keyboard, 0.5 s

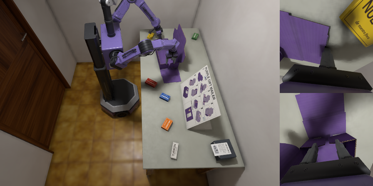R 268 1105 1035, 1 100 0, -99 1 -12, 58. L 213 1174 1459, 31 95 3, -12 1 99, 0. Base. Camera 1193, -1 85 53, 100 1 0

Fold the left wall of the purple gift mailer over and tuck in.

L> d2 r31 s13 k17 e3 l2
